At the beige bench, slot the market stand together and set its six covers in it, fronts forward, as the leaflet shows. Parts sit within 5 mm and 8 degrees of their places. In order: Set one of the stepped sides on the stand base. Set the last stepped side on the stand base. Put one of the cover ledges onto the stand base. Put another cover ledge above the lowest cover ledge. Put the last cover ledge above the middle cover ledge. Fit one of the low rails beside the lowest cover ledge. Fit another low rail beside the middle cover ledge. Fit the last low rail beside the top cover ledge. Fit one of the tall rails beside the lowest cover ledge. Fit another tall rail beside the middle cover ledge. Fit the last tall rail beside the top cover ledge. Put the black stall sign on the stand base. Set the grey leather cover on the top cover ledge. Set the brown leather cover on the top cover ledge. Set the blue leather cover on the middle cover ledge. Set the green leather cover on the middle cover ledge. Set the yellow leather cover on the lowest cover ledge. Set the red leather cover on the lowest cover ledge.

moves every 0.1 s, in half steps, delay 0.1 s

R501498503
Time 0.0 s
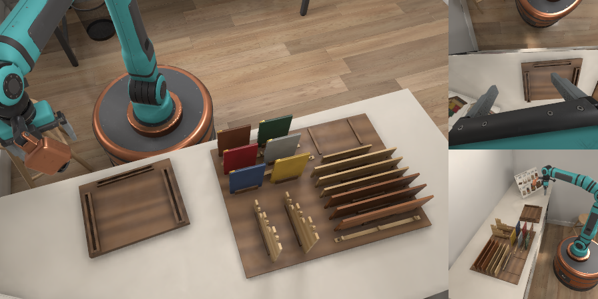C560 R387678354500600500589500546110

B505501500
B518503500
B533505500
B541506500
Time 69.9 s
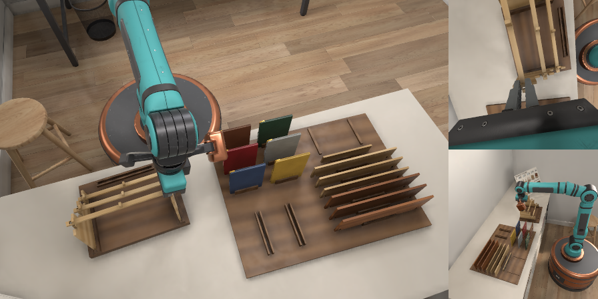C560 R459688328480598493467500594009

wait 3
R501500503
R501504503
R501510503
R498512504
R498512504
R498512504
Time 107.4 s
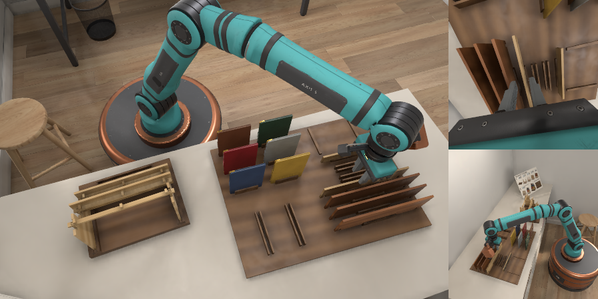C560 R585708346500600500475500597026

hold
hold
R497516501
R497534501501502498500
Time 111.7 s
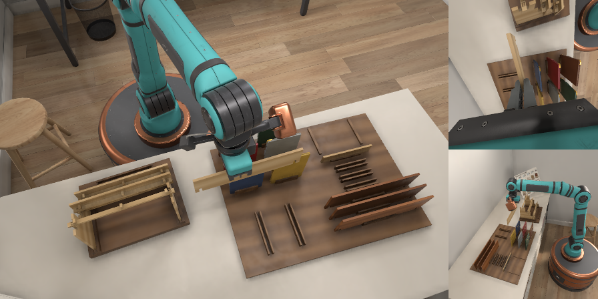C560 R496671331501600500471500596005

R354474477499498502500
R354474477
R356474478499498502500
R356476478500498500500
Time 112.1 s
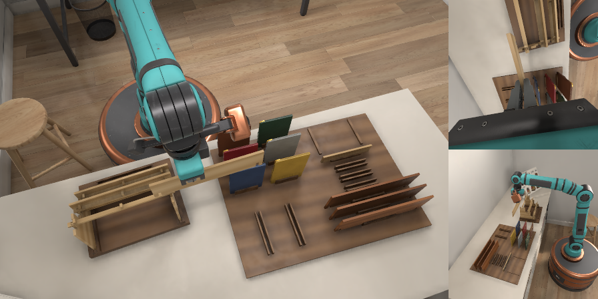C560 R470667327501600500469500595005

R356480478
R353486479499498502500
R354496477499498502500
R356510478
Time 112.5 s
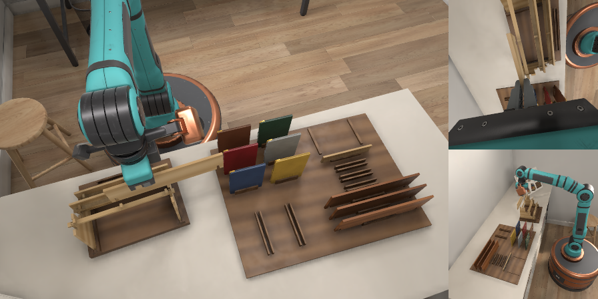C560 R451664323502600500468500595005

R366534480499498502500
R382558482
R416572488
R451572493
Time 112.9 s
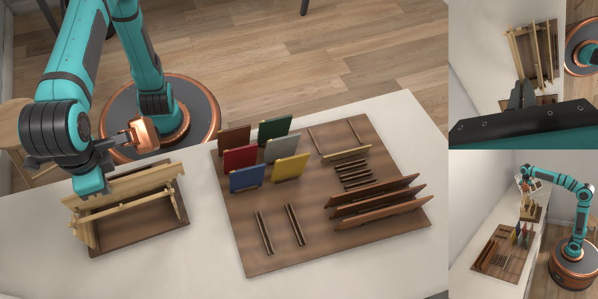C560 R427670320501600500467501594005

R479552498
hold
hold
hold
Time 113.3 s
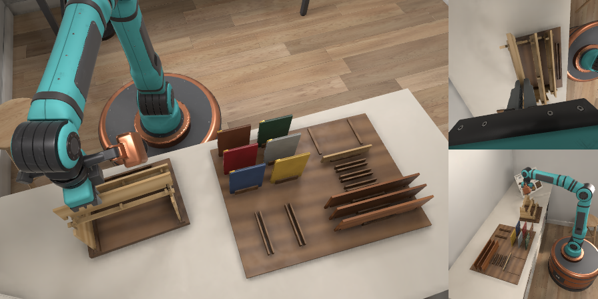C560 R423678319501600500467500594005

hold
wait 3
R505496504
hold
hold
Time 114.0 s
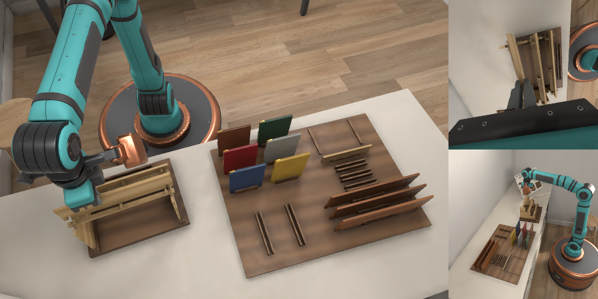C560 R423678319501600500467500594005

hold
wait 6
R501500503
R502504501
R501508498502500501500
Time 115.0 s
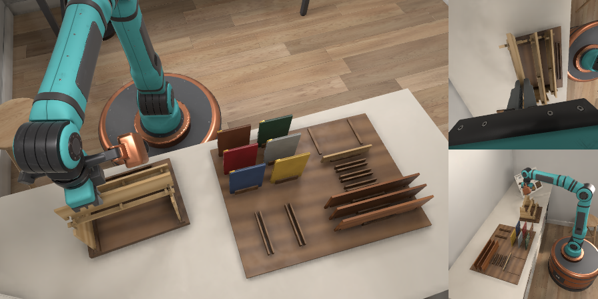C560 R423679319501600500467500594005

R501510498
R501510498
R502510501
R502510501
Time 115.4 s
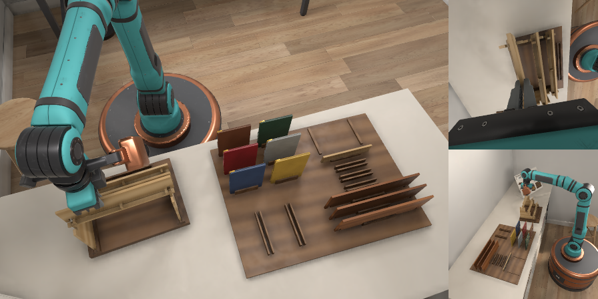C560 R423680318500600501467500594005

R502512501
R501512503
R501512503
R501512503
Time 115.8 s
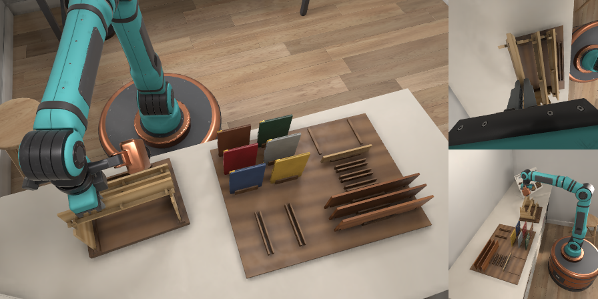C560 R423683318500600501467499594005

R501512503
R501512503
R501512503
R501514503
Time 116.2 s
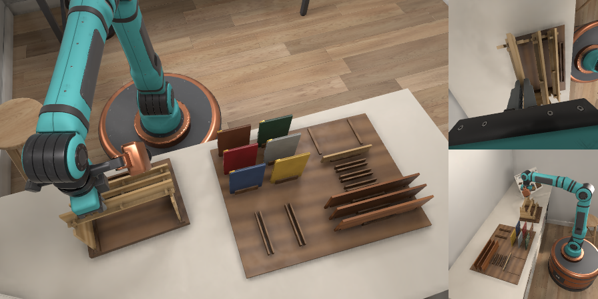C560 R423685318500600501467499594005

R501514503
R501514503
R501512503
R501510503
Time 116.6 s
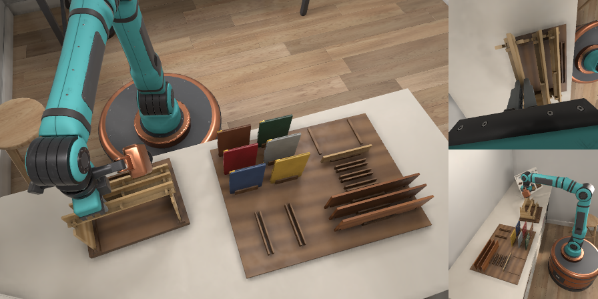C560 R423688318500600501467499594005

R501506503
hold
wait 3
R501500503500500500521
hold
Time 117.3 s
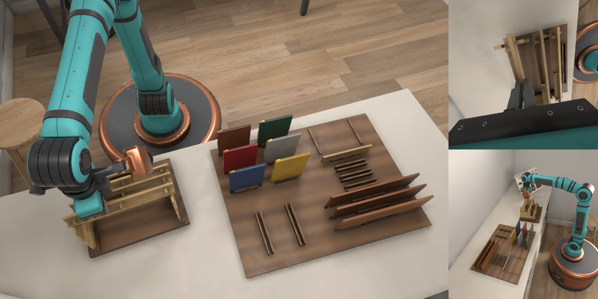C560 R423689318500600501467500594005

hold
hold
R500490504
R500470504
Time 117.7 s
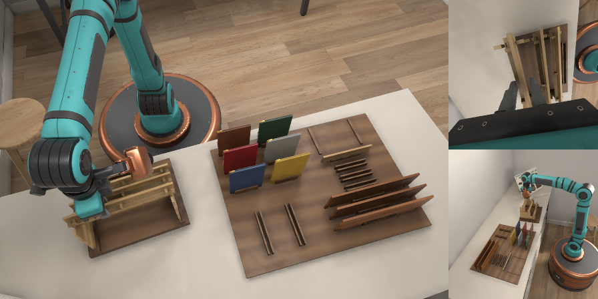C560 R423689318500600501467499594026

R507446503
R526426504
R555420509
R590432513
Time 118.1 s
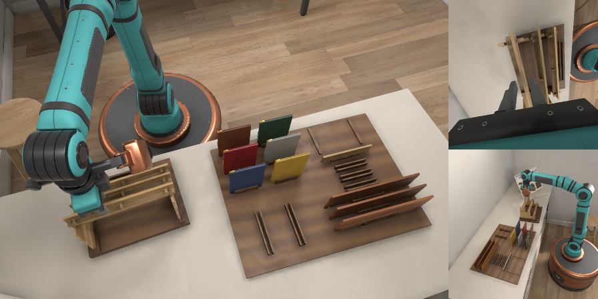C560 R425682318500600501467499594026

R616452517500502500500
R635472518
R641488518
R643498519498502499500
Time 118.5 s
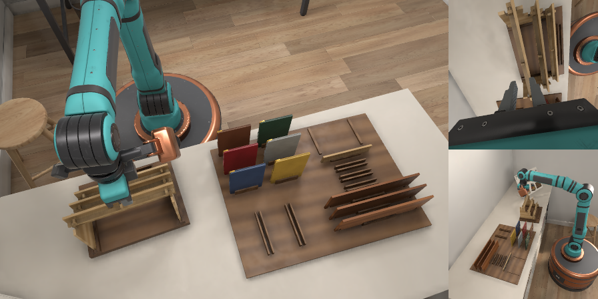C560 R443674320500600501468499595026

R645506520
R645512520
R645516520501502498500
R645516520501502498500
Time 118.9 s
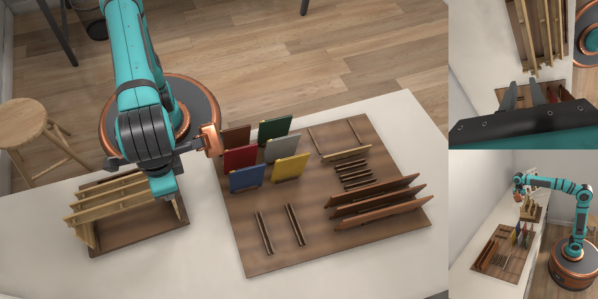C560 R466675323499600500469500595026

R645516520
R645516520499502497500
R643518519499504497500
R643518519
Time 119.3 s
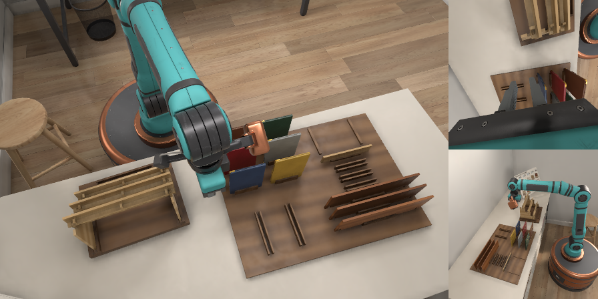C560 R491679326500600500470500596026

R643516519
R645516520
R646518518500502500500
R644516517
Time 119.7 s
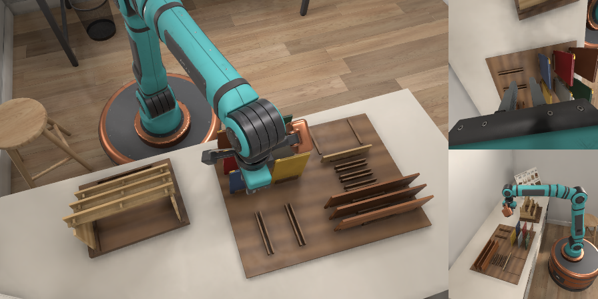C560 R511681328500600500471500596026

R644518517501504498500
R641518518
R641520518
R641522518499502497500
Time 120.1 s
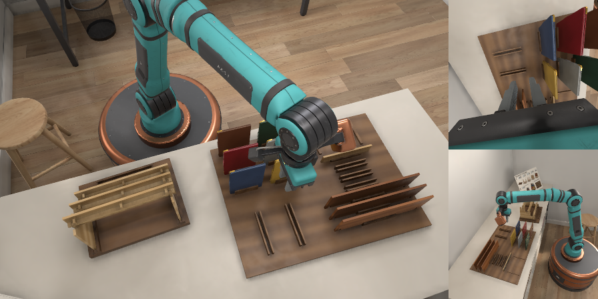C560 R534684331500600500473500596026

R641524518
R641528518498502499500
R640532518
R638538517500502500500
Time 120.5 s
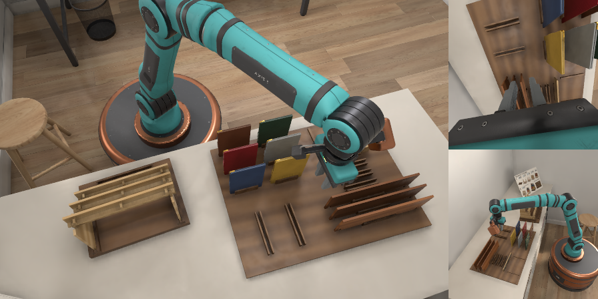C560 R557688334500600499474501597026

R634544515501502498500
R628556515
R615564514
R585568513
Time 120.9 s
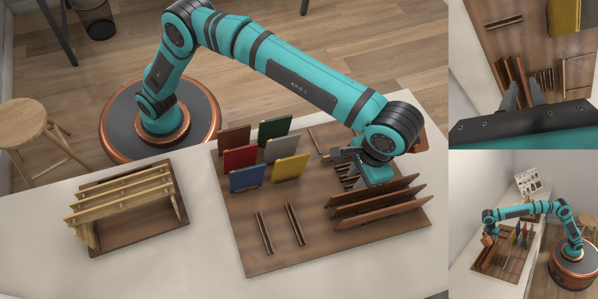C560 R580697336500600500475500597026

R555560509
R524540503
hold
hold
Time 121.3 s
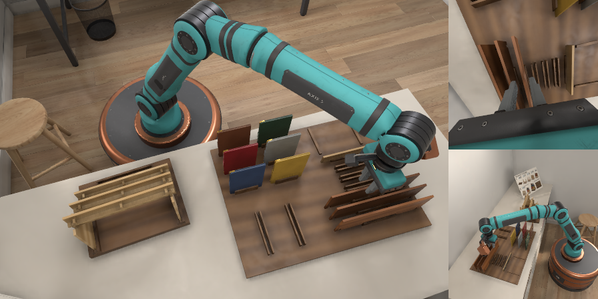C560 R587705337500600500475500597026

R499500502
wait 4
R496496500
R494496500
hold
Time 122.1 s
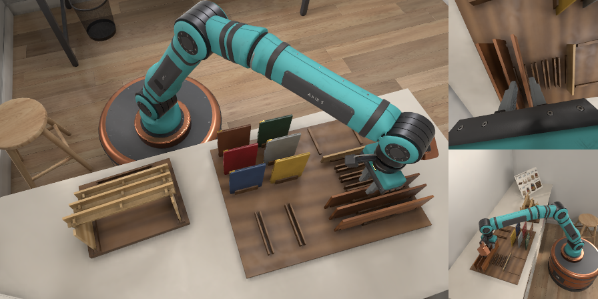C560 R588706337500600500475500597026

hold
hold
R497500501
R497520501
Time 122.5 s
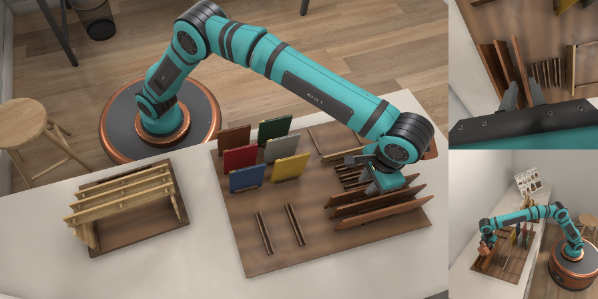C560 R587706337500600500475500597026

R497542501
R497554501
R497550501500502500500
R497532501
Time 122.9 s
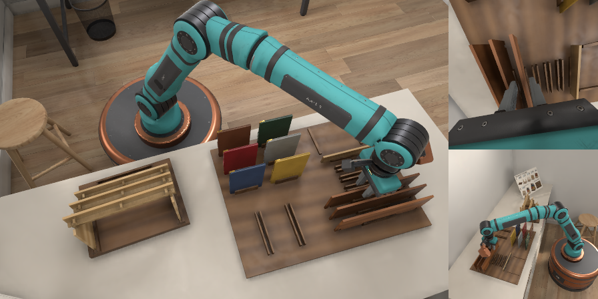C560 R587712337500600500475500597026

hold
R497504501
hold
hold
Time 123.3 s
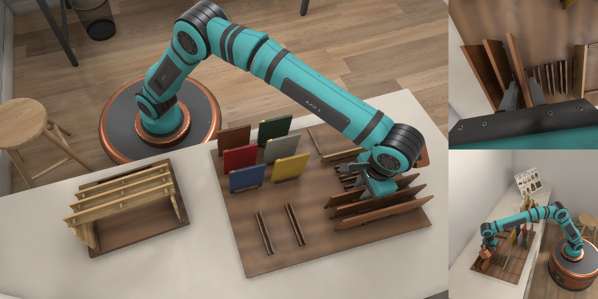C560 R587716337500600500476500597026

hold
R497496501500500500474
hold
hold
hold
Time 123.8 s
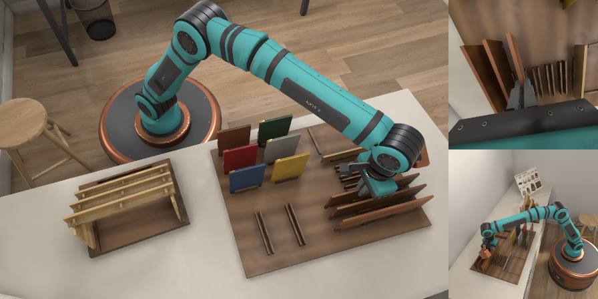C560 R587716337500600500476500597005

R498494499
R498474499
R497446501
R496408500
R490380503
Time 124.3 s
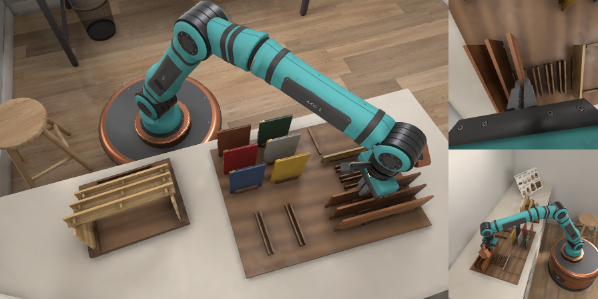C560 R587713337500600500476500597005

R473366502
R452366502
R426376502
R404388502500498500500
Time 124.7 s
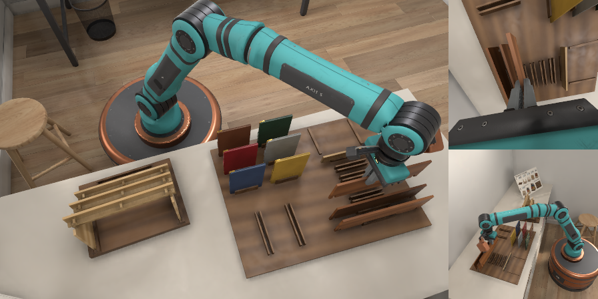C560 R584694337500600500476500597005

R387404502
R376420502
R367434502
R363444503500498500500
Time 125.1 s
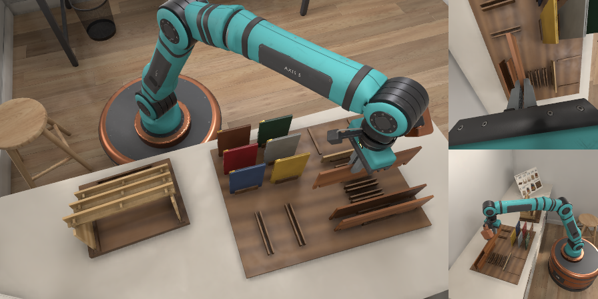C560 R566677337500600500475500597005

R358452503
R356460504
R354466503500498500500
R354470503
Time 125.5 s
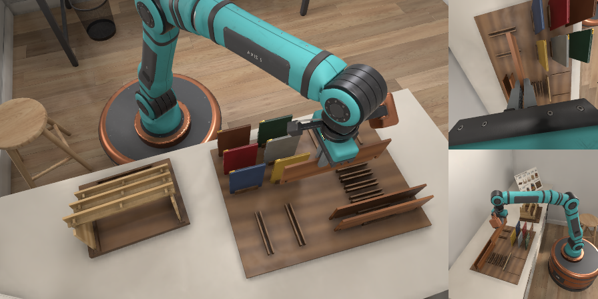C560 R544670338500600500474500597005

R354474503500498500500
R352478503499498502500
R352480503499498502500
R352482503499498502500
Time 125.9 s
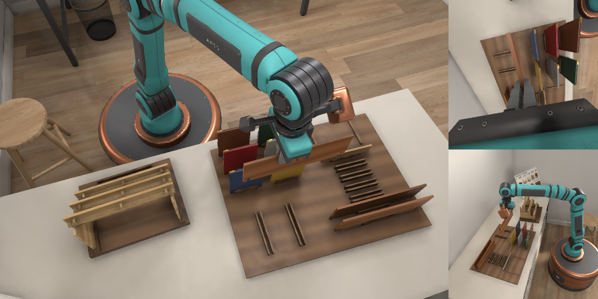C560 R524667338501600500473500596005

R352482503500498500500
R352482503500498500500
R352482503500498500500
R354482503499498502500
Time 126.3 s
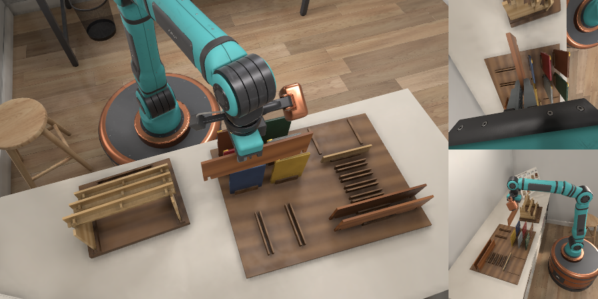C560 R498664338501600500471501596005

R354484503499498502500
R354484503499496502500
R352490503
R351494505
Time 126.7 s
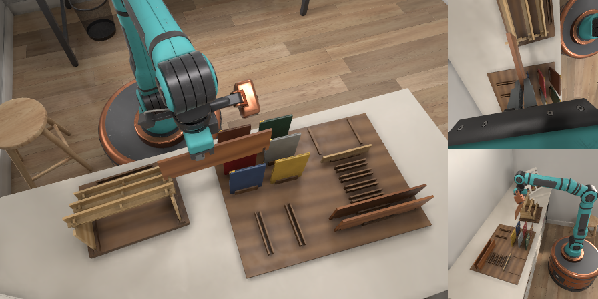C560 R478662338501600499470501595005

R352500503
R354506503501498503500
R354516503
R357528502
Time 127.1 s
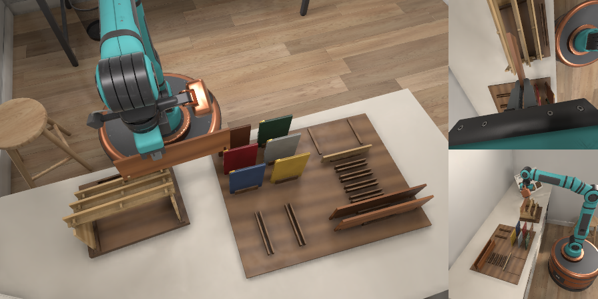C560 R455662338501600500469501595005

R360542504500498500500
R369558503
R382578504
R398596502
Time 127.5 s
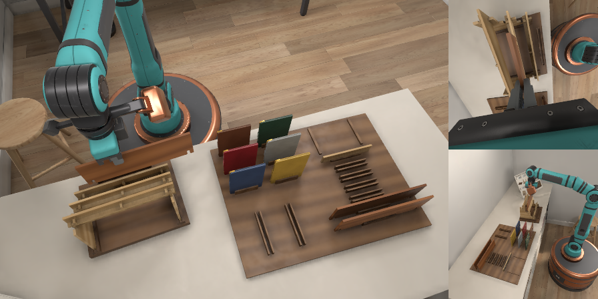C560 R433668339501600500468500595005

R419614502
R441624502499500502500
R462614502
R481594503
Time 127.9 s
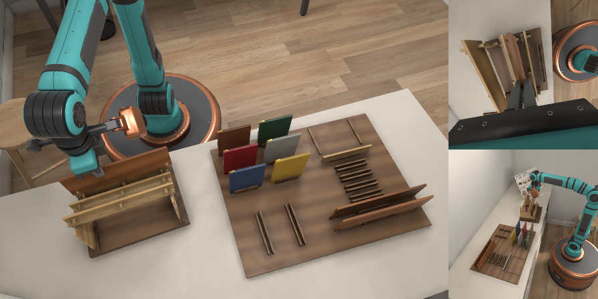C560 R417688338501600500468500595005

R492558503
hold
hold
hold
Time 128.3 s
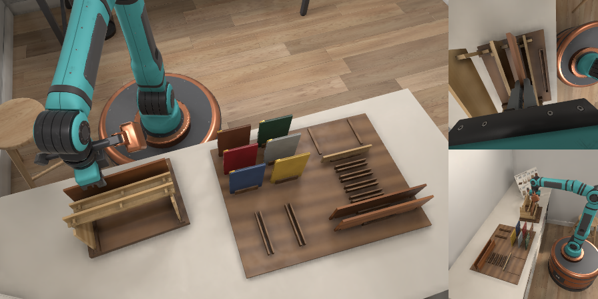C560 R416697339500600500467500595005

hold
hold
hold
R503498503
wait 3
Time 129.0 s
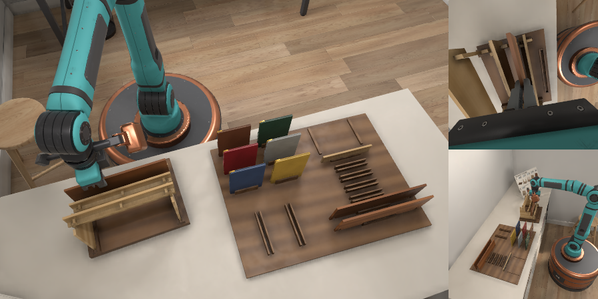C560 R416698339500600500467500595005

hold
R502498501
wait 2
R501496503
hold
R500498504
R500504506
R499508508
